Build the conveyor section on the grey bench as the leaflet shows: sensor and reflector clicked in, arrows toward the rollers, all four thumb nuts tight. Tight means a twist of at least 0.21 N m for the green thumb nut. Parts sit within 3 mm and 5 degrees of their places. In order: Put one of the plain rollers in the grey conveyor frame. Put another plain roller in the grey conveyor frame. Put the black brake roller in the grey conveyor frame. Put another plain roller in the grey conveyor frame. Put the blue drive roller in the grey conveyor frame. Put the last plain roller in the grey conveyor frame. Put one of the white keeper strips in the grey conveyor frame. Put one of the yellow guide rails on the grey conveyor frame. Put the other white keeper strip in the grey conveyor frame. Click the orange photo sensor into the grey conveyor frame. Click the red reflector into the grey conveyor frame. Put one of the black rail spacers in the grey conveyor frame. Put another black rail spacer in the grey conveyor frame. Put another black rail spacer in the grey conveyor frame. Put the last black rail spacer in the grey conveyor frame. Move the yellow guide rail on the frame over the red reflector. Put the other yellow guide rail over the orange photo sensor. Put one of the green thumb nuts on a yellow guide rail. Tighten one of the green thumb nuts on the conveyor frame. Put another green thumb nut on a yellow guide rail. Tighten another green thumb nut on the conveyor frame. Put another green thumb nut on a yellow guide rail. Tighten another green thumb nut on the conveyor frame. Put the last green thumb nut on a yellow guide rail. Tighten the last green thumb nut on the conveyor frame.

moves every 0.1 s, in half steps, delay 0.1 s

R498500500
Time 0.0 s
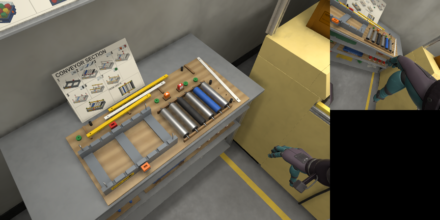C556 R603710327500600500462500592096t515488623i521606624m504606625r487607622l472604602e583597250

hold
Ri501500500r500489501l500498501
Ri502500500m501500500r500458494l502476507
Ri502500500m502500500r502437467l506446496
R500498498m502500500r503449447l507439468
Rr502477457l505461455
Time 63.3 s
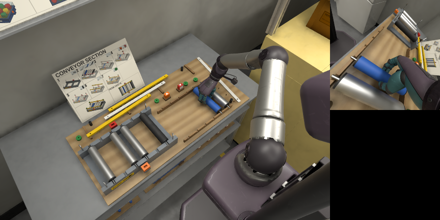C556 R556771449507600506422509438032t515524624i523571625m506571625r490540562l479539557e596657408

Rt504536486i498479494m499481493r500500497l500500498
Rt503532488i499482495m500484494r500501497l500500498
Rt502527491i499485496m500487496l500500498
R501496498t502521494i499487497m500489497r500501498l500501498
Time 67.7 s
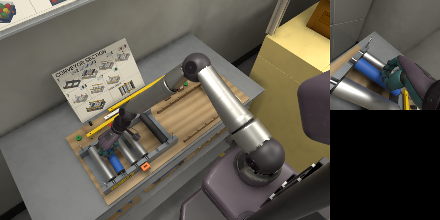C556 R436756362492599493422489438000t517547617i522558622m505559621r489543556l478542551e526650393

Rm501509504
hold
Rt500493502i500503501
Rt500495501i500503501m500503501r499500502l500500502
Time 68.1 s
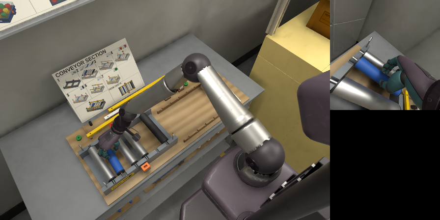C556 R436757362492599493422489438024t515528624i524567625m506567625r490541563l479540557e526650393

R502498501497502503500m500502500
R499500502493504506500t500496500i500504500m500504500r500500502l500500502
R499500502490506507500
R499502502490506507500t500496500i500505500m500505500r500499501
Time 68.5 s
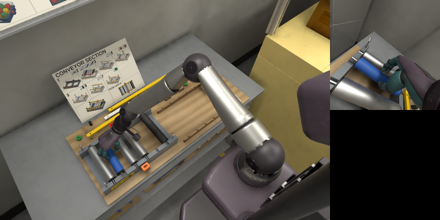C556 R436757362490599491422487439032t515523624i524570626m506570625r490541565l478539559e527651394

R501502503490508507500m500503500r500499501
R502502501490506507500t500496500i500504500m500503500
R502504501490506507500i500502500m500502500
R501508503
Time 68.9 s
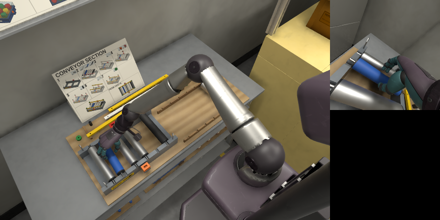C556 R435757363486598486420481443041t515519624i524575626m506575625r490540566l479540559e530656397

R500514500
R502520501497502501500
R503524499
R502522501
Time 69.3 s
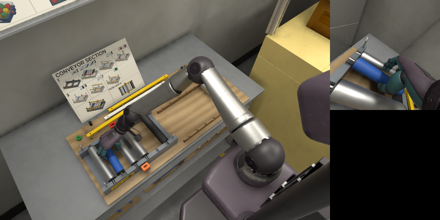C556 R435760362485598484420478445042t515518624i524575626m506576625r490540566l479540559e531660399

R502514501
hold
hold
Rt500506500i500494500m500495500
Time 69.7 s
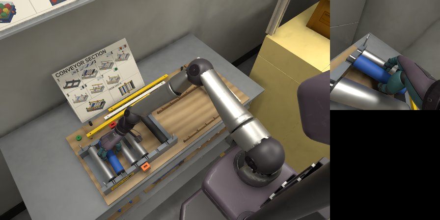C556 R435763363485597483419478445042t515518624i524575626m506576625r490540566l479540559e531663399

hold
Ri500499500m500498500
Ri500497499m500498499
Rt502520495i499488497m499490497r500500498l500500499
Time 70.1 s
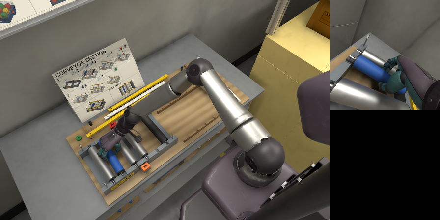C556 R435763363485597484419478445037t515522625i524573626m506574626r490540566l479540559e531663399

Rt504535487i498480494m499482493r500500497l500500497
Rt505543481i497476493m499478491l501500497
Rr500500497
Ri497476493r500500497l501501498
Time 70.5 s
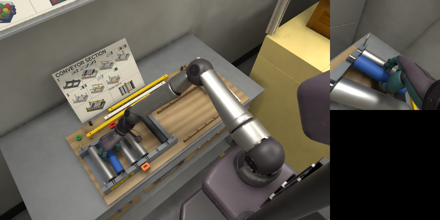C556 R435763363485597484419478445033t515524624i524572625m506572625r490540563l479540557e531663399

Rt505539483m499479492l500500498
Rt504536485i497478494m499480493r500500497l500500498
Rt504533488i498481495m500483494l500500498
Rt503529490i498483496m500485495r500501497l500501498
Rt503526492i498485497m500486496l500501498
Rt502523493i498486497m500487496l500501498
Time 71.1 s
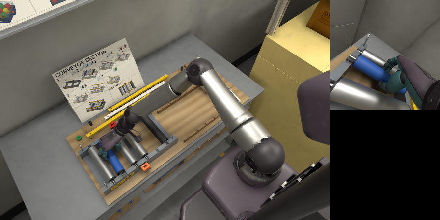C556 R435763363485597483419478445033t515524624i524572626m506572625r490540558l479541553e531663399

R505498502t502522493m500488496r500501499
Rl500501499
Rt502525492i498484496m499486495r499501499
Rt503529490i498482495m499484494r499501499
R504498500t504532489i498481495m499483494
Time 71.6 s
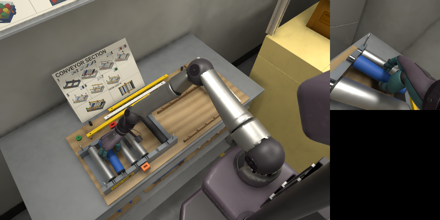C556 R435763363485597483419478445033t514524624i524572626m506572625r490542556l478542551e531663399

Rr500501499
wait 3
Rt504530489i498482495m499484494
hold
hold
R505498502503496497500
R509498504506494492500
R509500504511492490500
R507502503512494492500
